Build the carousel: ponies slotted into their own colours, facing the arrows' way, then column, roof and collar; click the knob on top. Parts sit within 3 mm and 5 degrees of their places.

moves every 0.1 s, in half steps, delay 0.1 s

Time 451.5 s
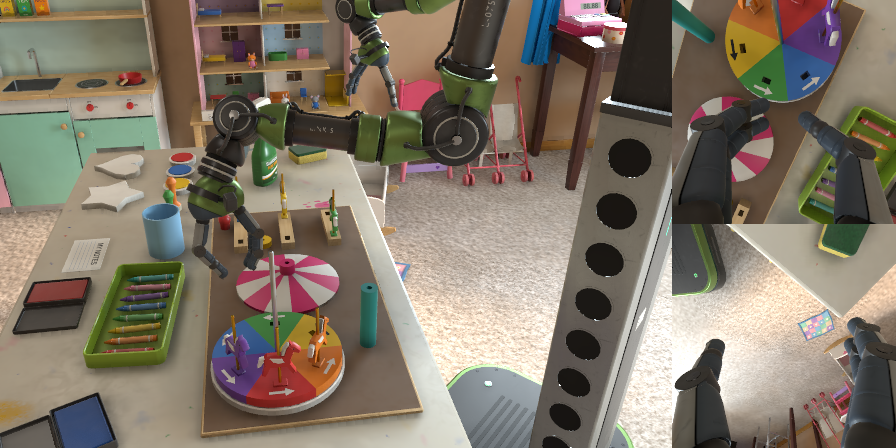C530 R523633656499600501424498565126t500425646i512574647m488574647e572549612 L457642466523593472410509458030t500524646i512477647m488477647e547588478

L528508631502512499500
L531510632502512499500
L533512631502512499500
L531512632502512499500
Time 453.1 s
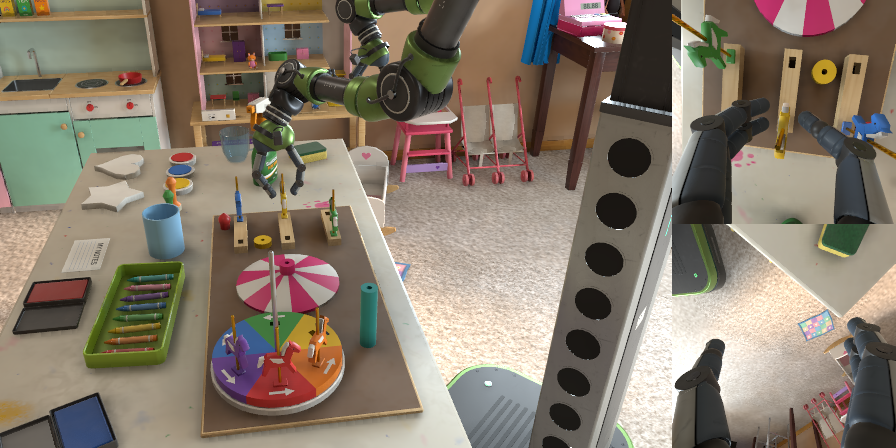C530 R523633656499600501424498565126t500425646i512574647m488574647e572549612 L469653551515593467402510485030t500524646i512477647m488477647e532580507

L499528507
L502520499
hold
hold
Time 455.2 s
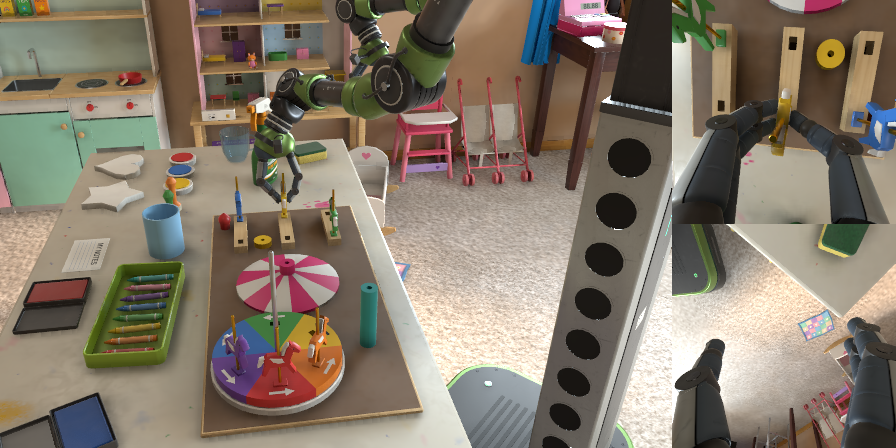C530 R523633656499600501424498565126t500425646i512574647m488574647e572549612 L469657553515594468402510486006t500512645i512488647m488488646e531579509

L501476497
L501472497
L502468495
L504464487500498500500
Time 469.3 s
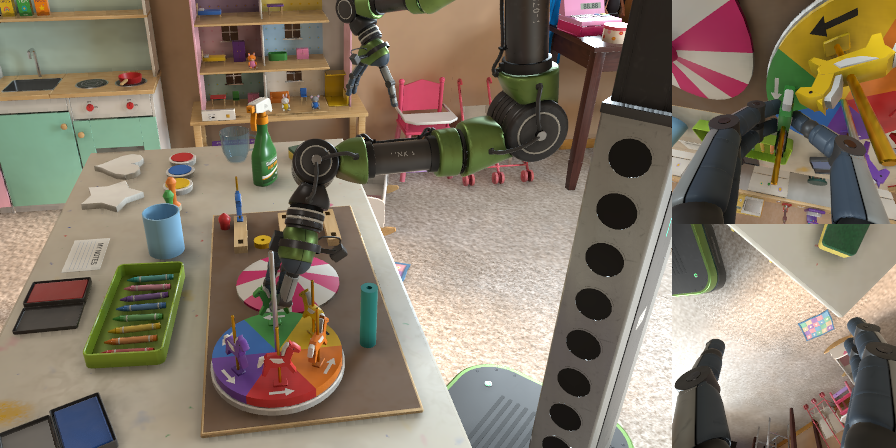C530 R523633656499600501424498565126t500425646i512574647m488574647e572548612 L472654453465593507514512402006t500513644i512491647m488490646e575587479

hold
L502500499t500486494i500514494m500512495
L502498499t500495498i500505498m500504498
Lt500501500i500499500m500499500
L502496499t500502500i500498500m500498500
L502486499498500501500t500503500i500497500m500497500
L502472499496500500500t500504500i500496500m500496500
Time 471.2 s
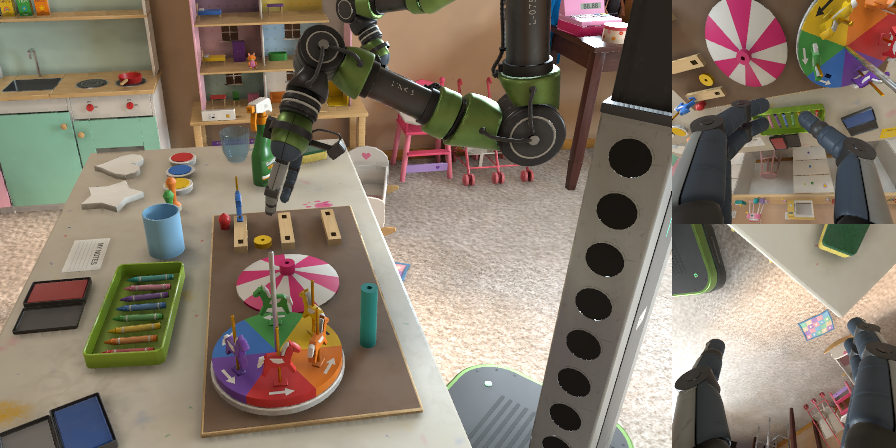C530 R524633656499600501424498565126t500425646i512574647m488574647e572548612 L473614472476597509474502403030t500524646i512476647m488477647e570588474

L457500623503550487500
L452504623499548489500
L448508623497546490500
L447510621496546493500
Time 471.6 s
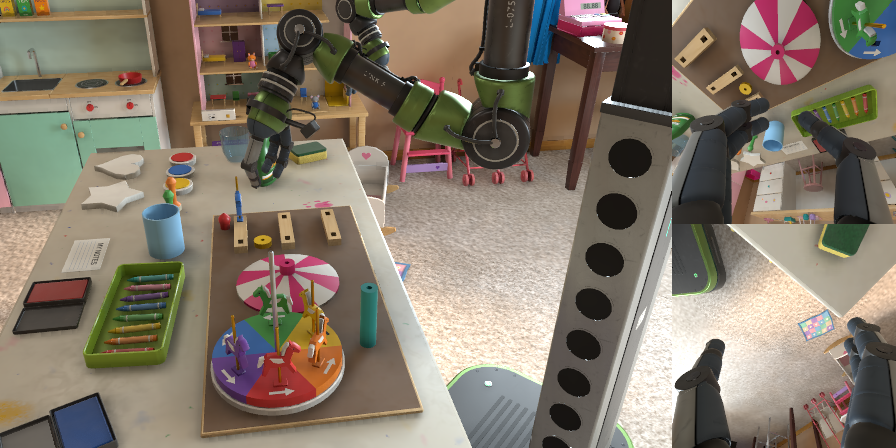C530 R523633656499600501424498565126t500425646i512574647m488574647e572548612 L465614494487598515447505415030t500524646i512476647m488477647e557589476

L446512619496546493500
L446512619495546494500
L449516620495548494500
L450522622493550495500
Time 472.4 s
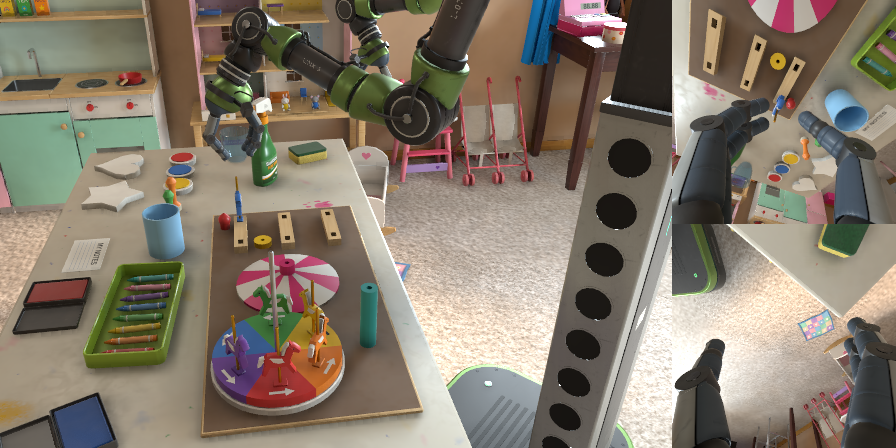C530 R523633656499600501424498565126t500425646i512574647m488574647e572549612 L447622536505600508409508459030t500524646i512476647m488477647e530583493

L484594571495540494500
L490606552496532496500
L497610533497522499500
L500604518500514500500
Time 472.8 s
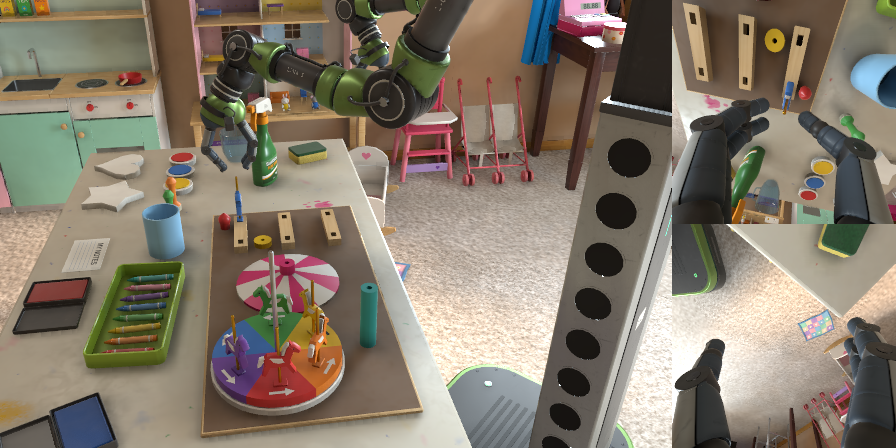C530 R523633656499600501424498565126t500425646i512574647m488574647e572549612 L444638548511599502402511481030t500524646i512476647m488477647e525580499

L502588508501508502500
L504570503
L504550498
L503536496
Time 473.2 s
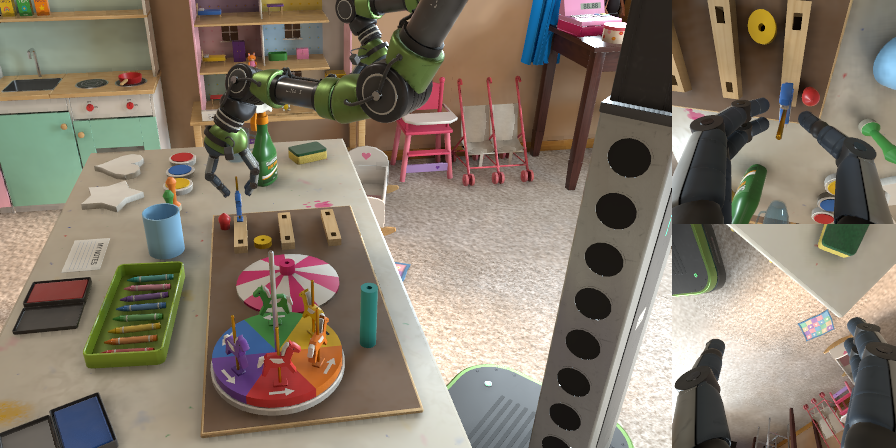C530 R523633656499600501424498565126t500425646i512574647m488574647e572549612 L444654550511599501402511486030t500524646i512476647m488477647e524579501

L501520497
hold
hold
hold
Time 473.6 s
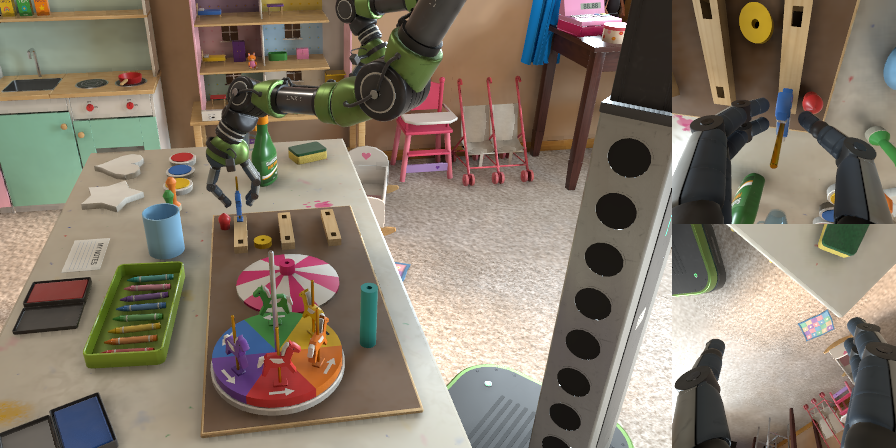C530 R523633656499600501424498565126t500425646i512574647m488574647e572549612 L444657550511599501402511486030t500524646i512476647m488477647e523579501

Lt500495500i500505500m500504500
Li500506500m500505500
Lt500494500
Lt500494500i500506500m500505500
Lt500494500i500506500m500505500
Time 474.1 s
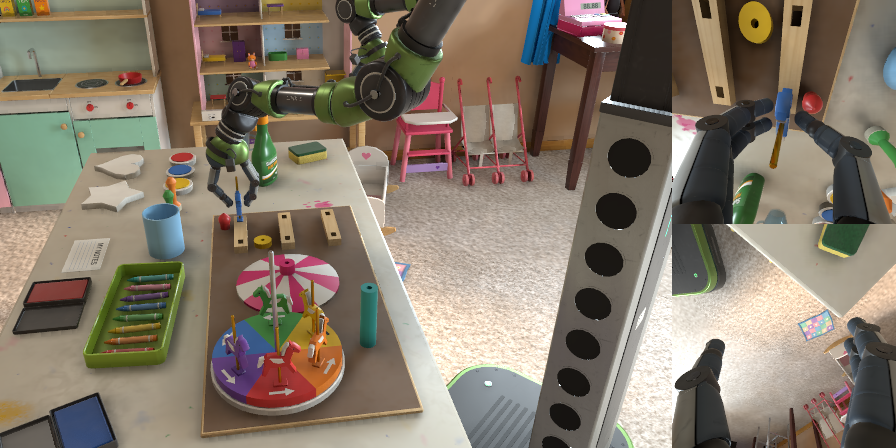C530 R523633656499600501424498565126t500425646i512574647m488574647e572549612 L444657550511599502402511486020t500519646i512482647m488481647e523579501

Lt500494500i500506500m500505500
Lt500494500i500506500m500505500
Lt500494500i500506500m500505500
Lt500498499i500502499m500501500
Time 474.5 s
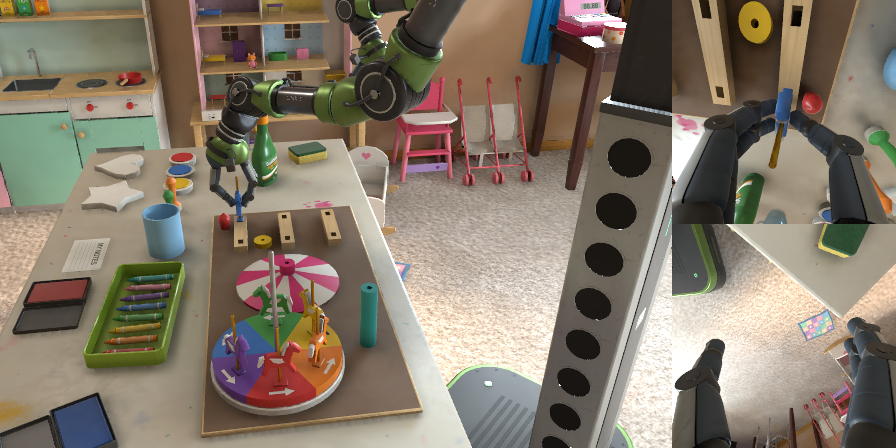C530 R523633656499600501424498565126t500425646i512574647m488574647e572549612 L444657550511599502402511486009t500513646i512487647m488486647e523579501

Lt500491495i500508496m500506497
Lt500484491i500514493m500512494
Lt500479489i500517492m500516493
L502496499
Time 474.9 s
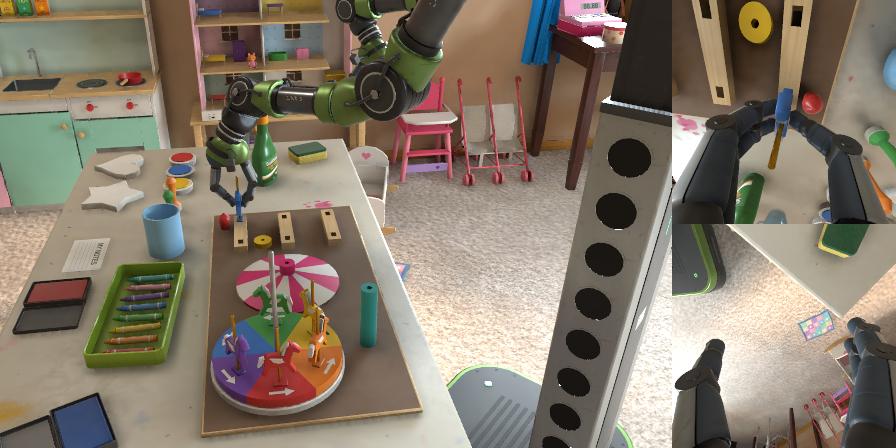C530 R523633656499600501424498565126t500425646i512574647m488574647e572549612 L444657550511599502402511486006t500511645i512488647m488487646e523579501

L502490499
L502484499
L502478499
L504474498
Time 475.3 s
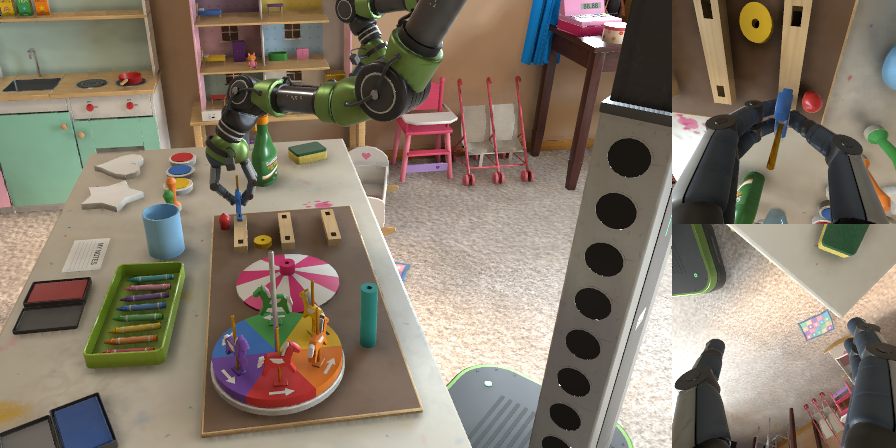C530 R523633656499600501424498565126t500425646i512574647m488574647e572549612 L444656550511599502402511486006t500511645i512488647m488487646e524579501

L503468496500494500500
L503466492499488498500
L501470484501472497500
L500478473502456495500
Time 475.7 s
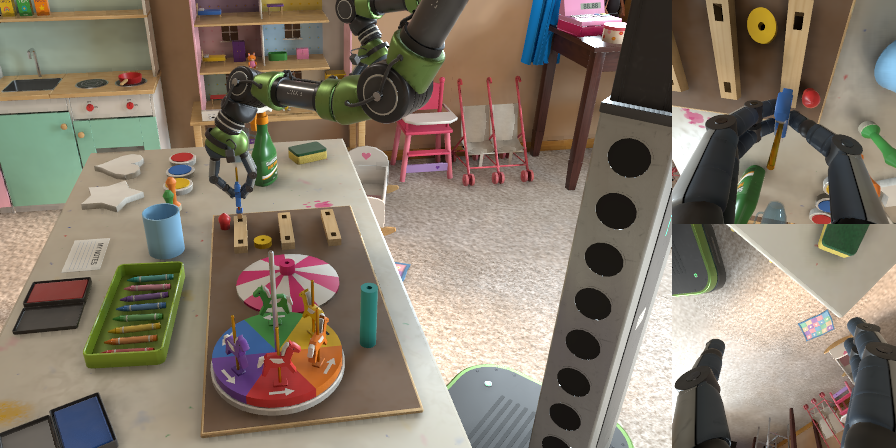C530 R523633656499600501424498565126t500425646i512574647m488574647e572549612 L444651549511599502402511482006t500511645i512488647m488487646e524580500

L498486461503436492500
L497490450504422491500
L497494441505410493500
L495498437505404493500
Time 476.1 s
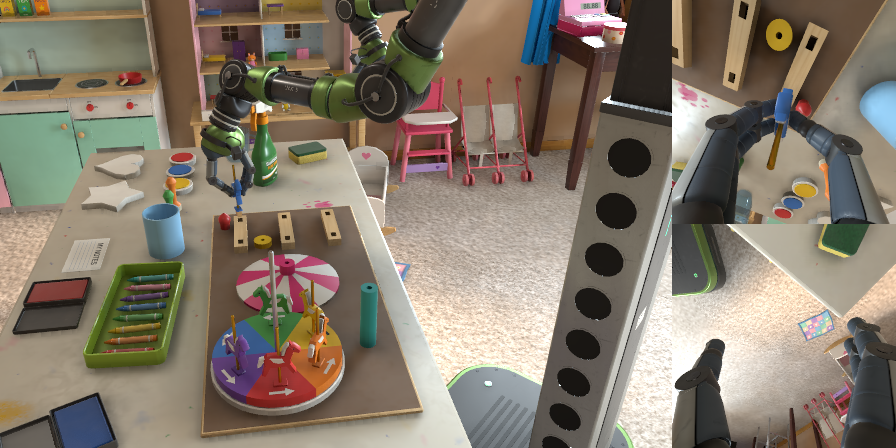C530 R523633656499600501424498565126t500425646i512574647m488574647e572549612 L443648543513599509417516447006t500511645i512488647m488487646e522579499

L496502435505402493500
L495502433506402495500
L495504433507402496500
L494504431505402497500
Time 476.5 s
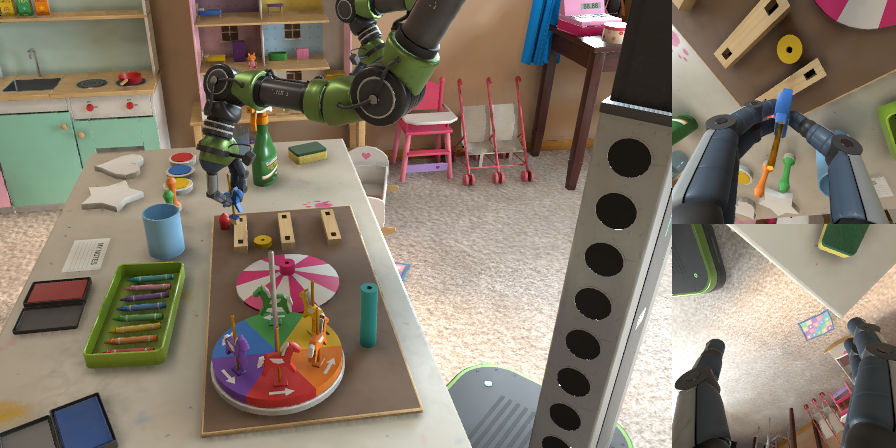C530 R523633656499600501424498565126t500425646i512574647m488574647e572549612 L442649532508598520461521410006t500511645i512488647m488487646e521579495

L493504429506400499500
L493504429506400499500
L495504428504400500500
L495504428505402502500
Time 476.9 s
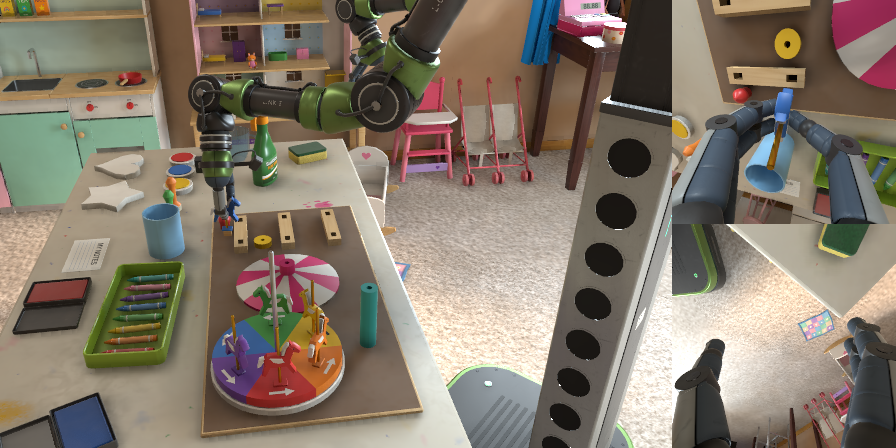C530 R523633656499600501424498565126t500425646i512574647m488574647e572549612 L441650520495597525519526405006t500511645i512488647m488487646e521580490

L494502427504402503500
L494502427504402503500
L496502426503402501500
L497500428503402501500
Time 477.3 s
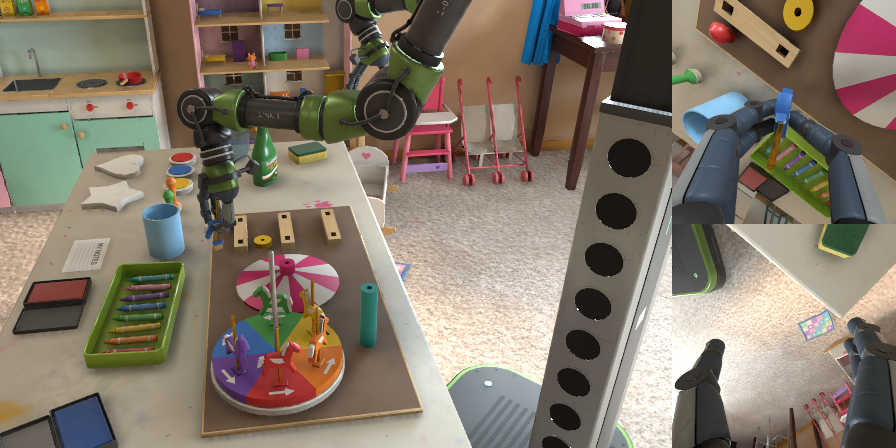C530 R523633656499600501424498565126t500425646i512574647m488574647e572549612 L439651507480596520568528432006t500511645i512488647m488487646e522582485

L497500428501400502500
L500498428501400502500
L501498428500400500500
L501496428500402500500
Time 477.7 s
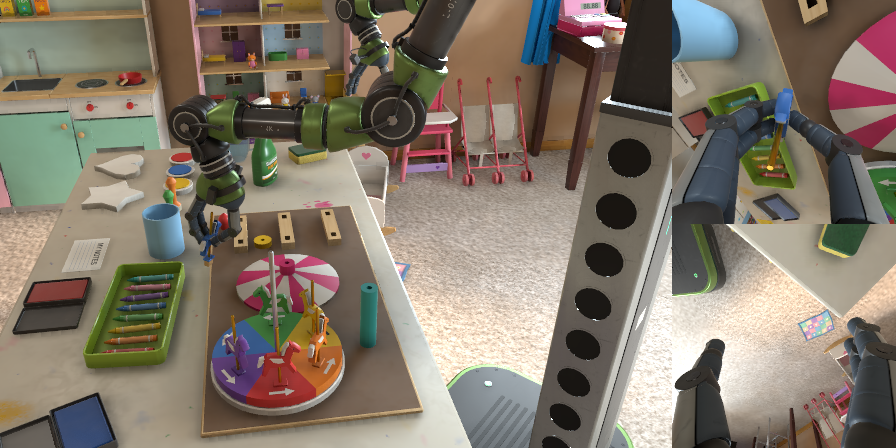C530 R523633656499600501424498565126t500425646i512574647m488574647e572549612 L438651494471596506594529483006t500511645i512488647m488487646e524583481

L502494429499402498500
L505494430499400498500
L510494430501400497500
L510492432502400499500t500481491i500517492m500516493
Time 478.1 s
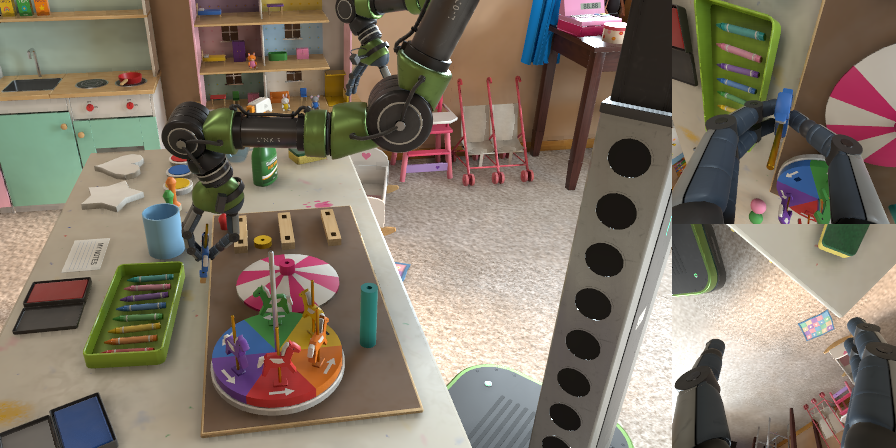C530 R523633656499600501424498565126t500425646i512574647m488574647e572549612 L439650482474596488588529539006t500511645i512488647m488487646e524583477

L513492433504402498500
L516490434504402498500
L518490435505400497500
L519488436505400497500
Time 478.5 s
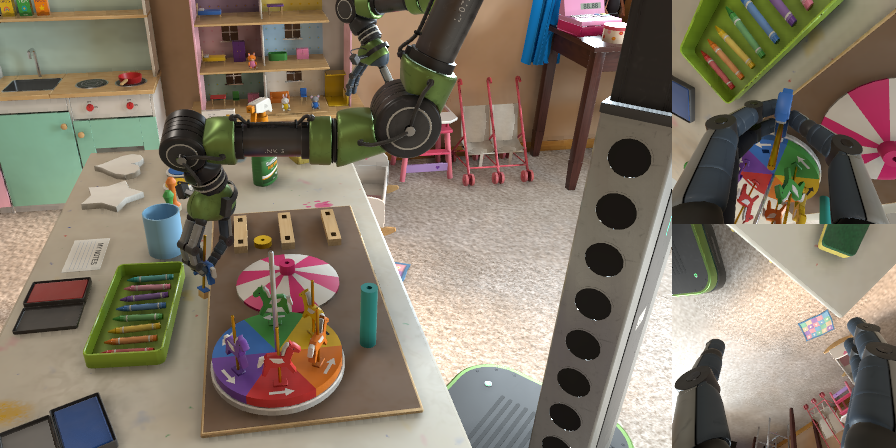C530 R523633656499600501424498565126t500425646i512574647m488574647e572549612 L441649470486596478551526582006t500511645i512488646m488487646e527584473

L523490439506400499500
L526488440506402499500
L529490443507402501500
L531488442507402501500
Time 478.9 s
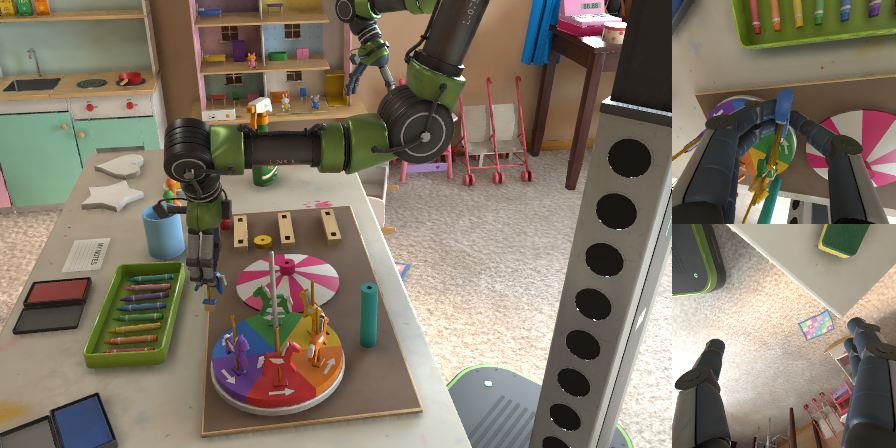C530 R523633656499600501424498565126t500425646i512574647m488574647e572549612 L445648459501597478496522597006t500511645i512488646m488487646e531585470

L535490444508400503500
L536490446506402504500
L538492452507404505500
L537494454505410506500
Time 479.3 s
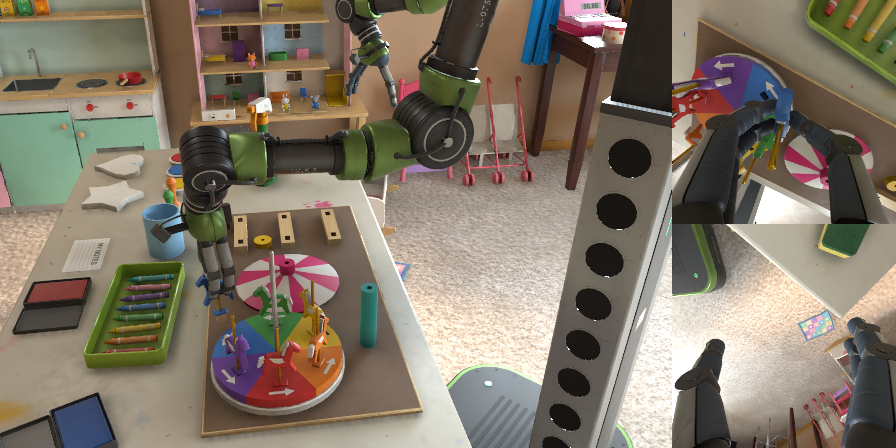C530 R523633656499600501424498565126t500425646i512574647m488574647e572549612 L451646450511598486441518579006t500511645i512488646m488487646e539587470

L535496462504422507500
L529498469503438505500
L520500483502462504500
hold
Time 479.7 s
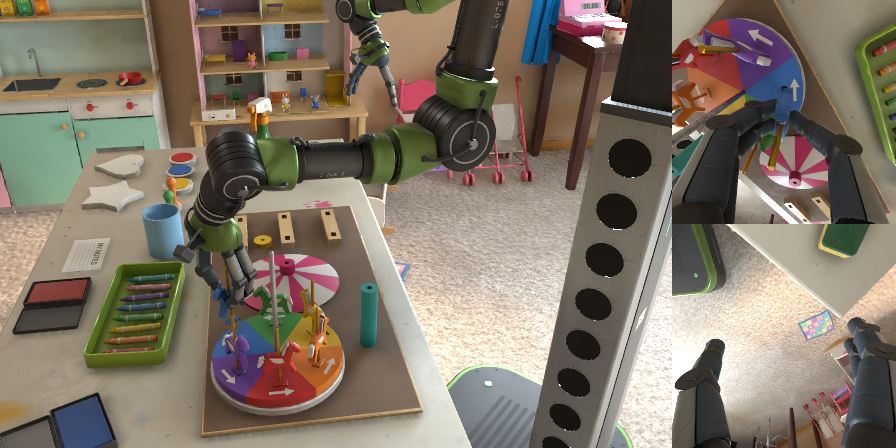C530 R523633656499600501424498565126t500425646i512574647m488574647e572548612 L456646443512599494412513545006t500511645i512488646m488487646e546588471

L504500498
hold
hold
L504506498500494500500
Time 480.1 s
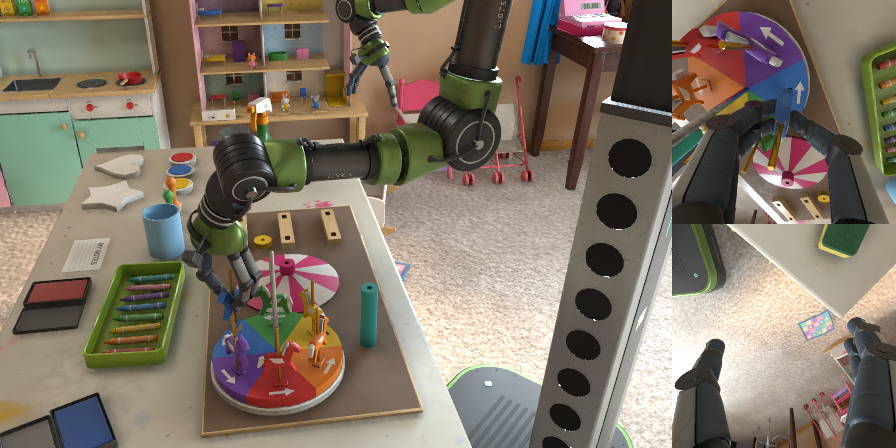C530 R523633656499600501424498565126t500425646i512574647m488574647e572548612 L457646443512599495410513541006t500511645i512488646m488487646e546588471

L507512496500490500500
L507512496
hold
hold
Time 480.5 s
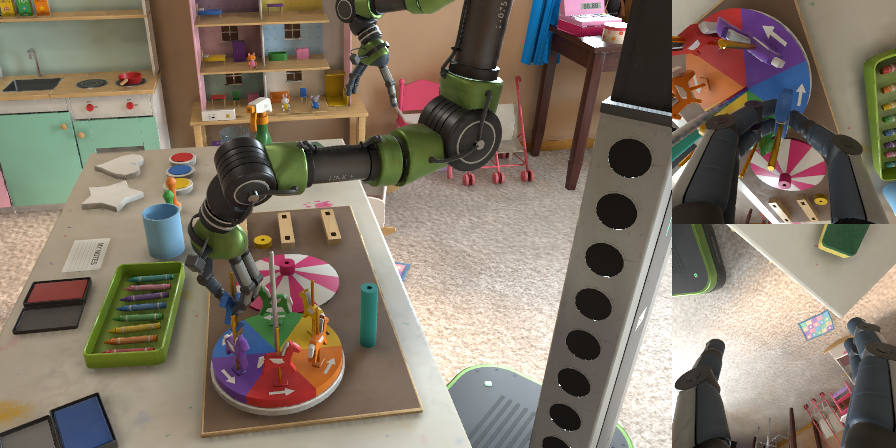C530 R523633656499600501424498565126t500425646i512574647m488574647e572548612 L457648442512599495408513538006t500511645i512488646m488487646e547588472

hold
L500502500500496500500
L498506501500492500500
L498510501500492500500
L500512500
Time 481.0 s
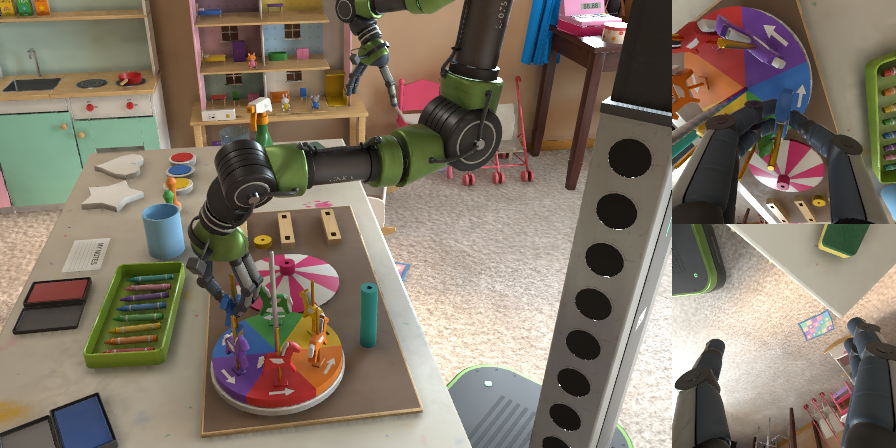C530 R523633656499600501424498565126t500425646i512574647m488574647e572548612 L457649443512599496407513535006t500511645i512488646m488487646e547588472

L502512499
L504510498
L504510498
L504514500
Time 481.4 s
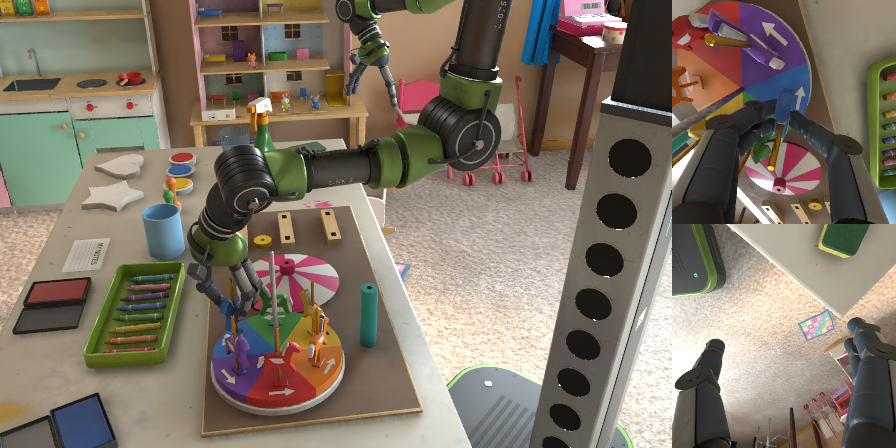C530 R523633656499600501424498565126t500425646i512574647m488574647e572548612 L457651442512599496407513534006t500511645i512488646m488487646e546588472

L503514501
L503514501
L500510500
L502506499
